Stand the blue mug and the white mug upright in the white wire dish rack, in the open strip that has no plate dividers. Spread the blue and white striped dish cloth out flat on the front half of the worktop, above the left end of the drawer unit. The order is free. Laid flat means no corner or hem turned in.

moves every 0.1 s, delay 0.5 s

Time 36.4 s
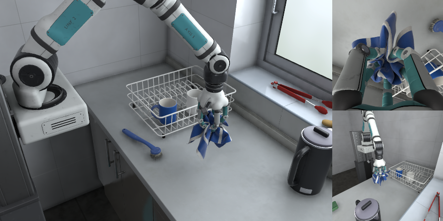C534 R542676486500600500477500597022t500476646i517494646m510514646r490514646l484495646e468545475

R477525484
R476524485
R475524486
R475525486
R476525485
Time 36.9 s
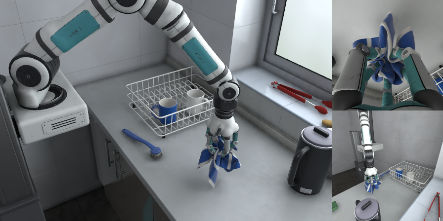C534 R547690468500600500477500597022t500476646i517494646m510513646r490514646l484495646e476553467

R477524485
R478522487
R481518489
R484513491
R488508493
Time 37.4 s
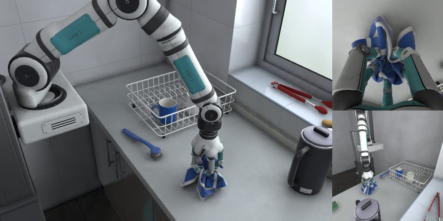C534 R534704460500600500477500597022t500476646i517494646m510513646r490514646l484495646e478556462

R493504496
hold
hold
hold
hold
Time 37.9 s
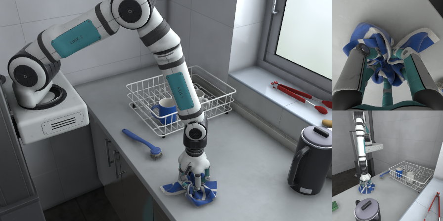C534 R524715453500600500477500597022t500476646i517494646m510514646r490514646l484495646e480560458

hold
R499500501
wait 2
R499499500
R499500500
R499503500
R499504500t500498501i502500501m501502501r499501501l498499501
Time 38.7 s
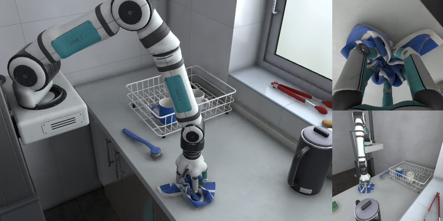C534 R522716452500600500477500597022t500476646i517494646m510514646r490514646l484495646e480561457

R497503499t500480506i521493506m513518506r487518506l479493506
R495503497t500453505i550484505m531543505r468543505l449483505
R493504497t500443501i563480500m539554500r460554500l437480500
R492507497t500452494i558481493m537550493r464549493l444482493
R492509497t500473493i546486487m529539487r474536487l469490491
R494505497t500490497i529491487m518524487r489516492l489496495
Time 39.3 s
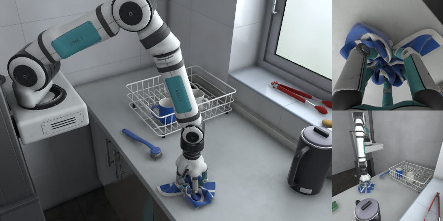C534 R522717452501600500477500597024t500475646i517494646m510514646r490514646l483494646e481561457

R494501497i512496494m506509495r497504498
R494500497i494502503m496494503r504495503
R494500496t500503500i491503504m495493504r502497501l503501501
R494500497t500513502i492503504m495493504r503496502l510503504
R494500497t500521503i485505505m491487505r509488505l522507506
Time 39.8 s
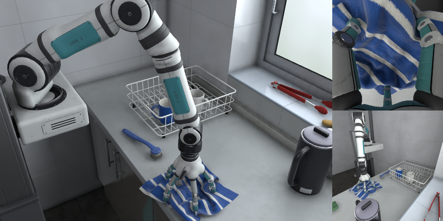C534 R520718451500600500477500597158t500410646i590471644m556577644r444577644l413472645e480561456

R494500497t500528504i474508507m483477507r517477507l533511506
R494501498t500526502i470510506m481474506r519474506l536512504
R493503498t500518501i475508505m484478505r516479504l528509501
R494505497t500504499i492503503m494492503r505493502l510503499
R494507497t500496499i503499501m502502501r498503501l495498498
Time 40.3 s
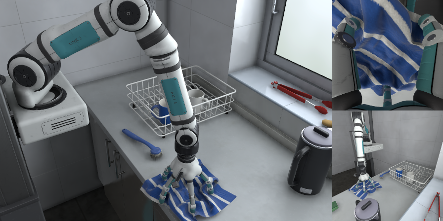C534 R518718449501600500477501597158t500414646i589471644m555575644r446574645l417473646e480560455

R494507497t500496498i505499499m504504498r497505498l491497497
R493507497t500497498i508497498m506506497r496506497l491497497
R493507497t500484498i510496495m506508495r494510494l481494497
R492506497t500486499i511496494m504505496r496508494l485495498
R492506497t500487500i514495495m504505498r495510496l486496499
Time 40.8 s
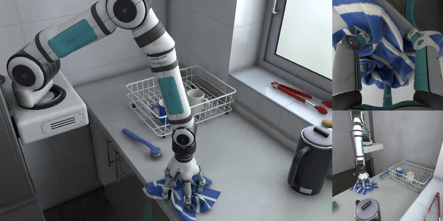C534 R515716448500600500477500597108t500442649i562480651m537553652r462551652l451484650e479559454

R494506497t500490500i512496497m505506499r494510497l488496499
R494507497t500489500i509497500m508509499r494508500l486495499
R493509497t500487499i507498501m510511499r495506501l484494498
R493511497t500487497i507498500m510512497r495506500l484494496
R493512497t500487494i508497498m510511495r495507498l485495494
